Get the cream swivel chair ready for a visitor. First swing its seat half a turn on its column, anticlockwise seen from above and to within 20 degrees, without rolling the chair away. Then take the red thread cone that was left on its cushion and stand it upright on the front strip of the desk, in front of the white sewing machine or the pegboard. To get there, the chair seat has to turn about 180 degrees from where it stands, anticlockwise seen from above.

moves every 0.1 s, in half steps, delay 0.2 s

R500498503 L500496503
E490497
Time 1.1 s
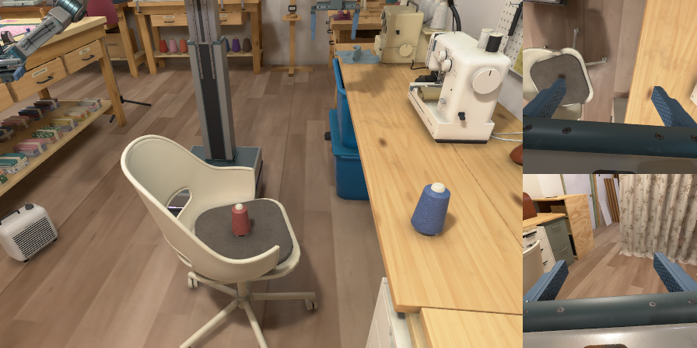C534 R284581519529507405404498471110e296547653 L553563529500600500599500488110e586478608

E465491
E432482
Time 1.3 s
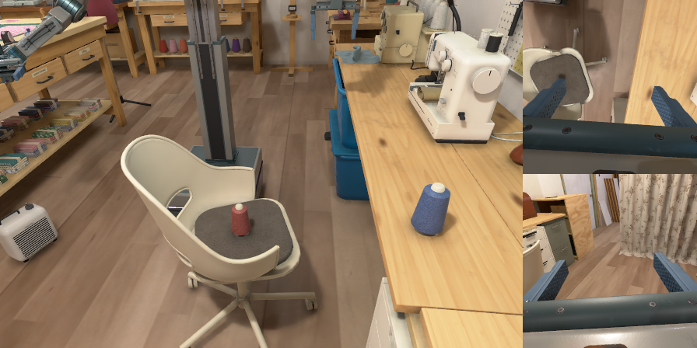C534 R284581519529507405404498471110e296547653 L553563529500600500599500488110e586479608

E402474
E386469
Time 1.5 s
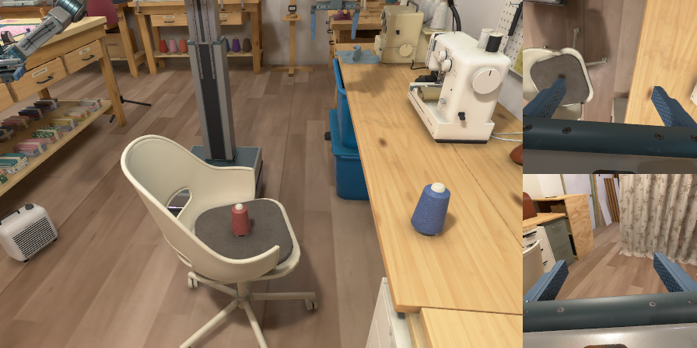C534 R284581519529507405404498471110e296547653 L553563529500600500599500488110e586479608

E390470
E413477
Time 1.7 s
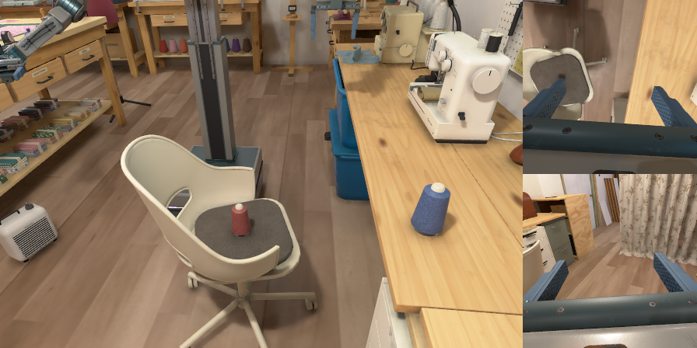C534 R284581519529507405404498471110e296547653 L553563529500600500599500488110e586479608

L500498504 E447486
hold
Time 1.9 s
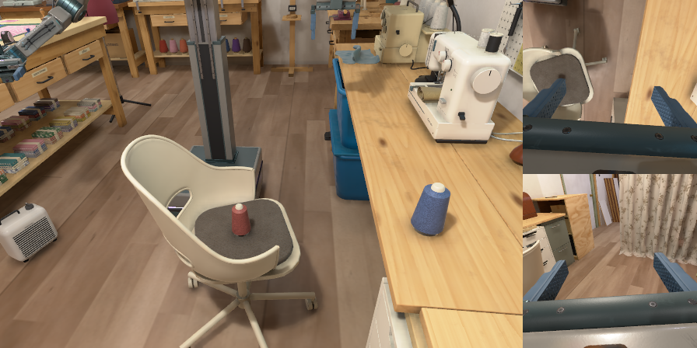C534 R284581519529507405404498471110e296547653 L553563529500600500599500488110e586479608

hold
hold
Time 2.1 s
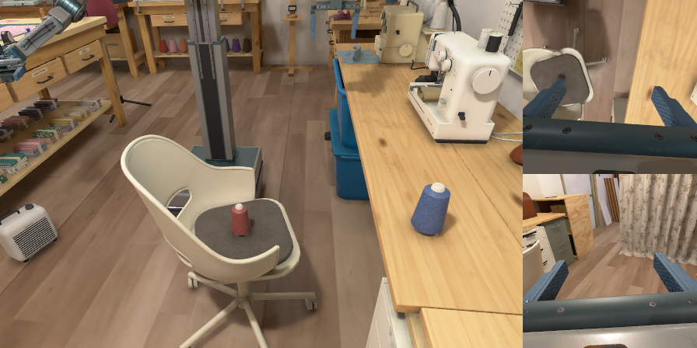C534 R284581519529507405404498471110e296547653 L553563529500600500599500488110e586479608

hold
hold
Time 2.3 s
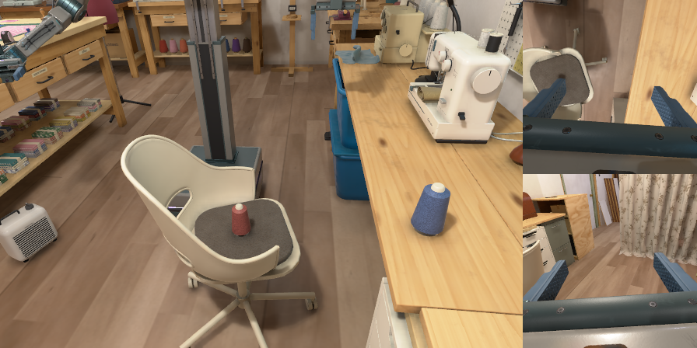C534 R284581519529507405404498471110e296547653 L553563529500600500599500488110e586479608

hold
Le500494498
R500502502 L501502502e500498498
R500510502 L501508502e500506498
R500518502e500522498 L501518502e500520500
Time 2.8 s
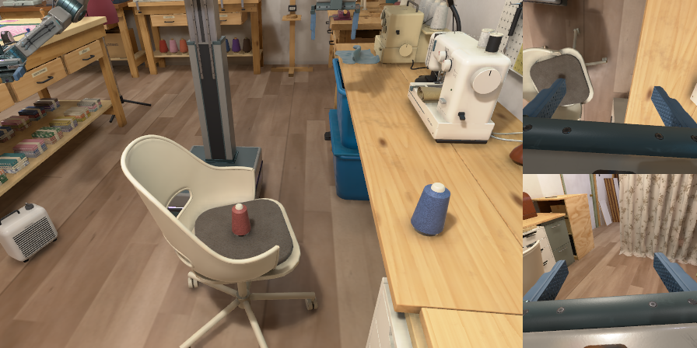C534 R284581519529507405404498471110e296547653 L553564529500600500599500488110e586479608

R500528502e500532498 L499528504e500530500
R500536502e500540498 L499536504e500540500
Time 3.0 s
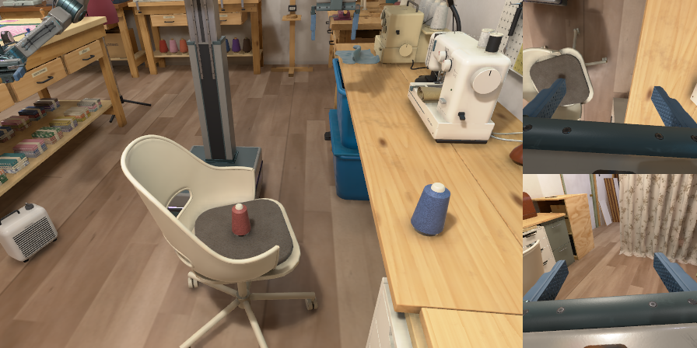C534 R284582519529507405404498471110e296548653 L553565529500600500599500488110e586480608

R500546502e502550499 L499546504e500554502
R500554502e503556497 L500554502e501574506
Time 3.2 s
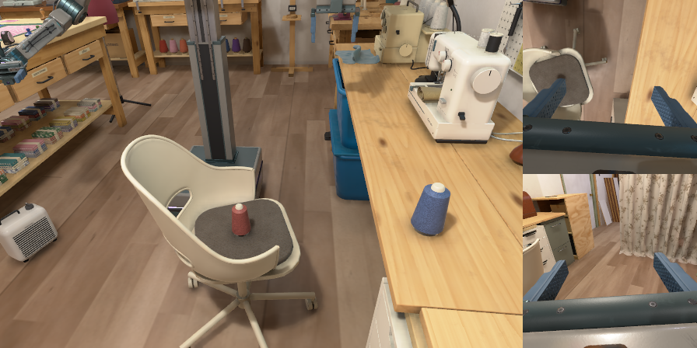C534 R284584519529507405404498471110e296551653 L553567529500600500599500488110e586483608

R500564502e505564495 L500562502e498608516
R500568502e508566494 L500568502e496622518
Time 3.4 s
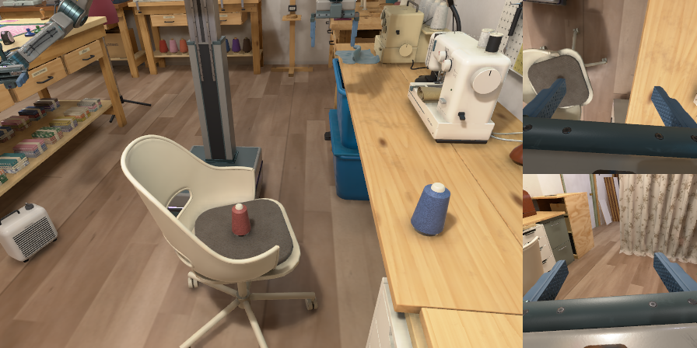C534 R283588519529507405404498471110e296556653 L553571529500600500599500488110e586488608

R501566502e507564496 L501566502e497610514
R501560502e505562497 L501560502e498584508
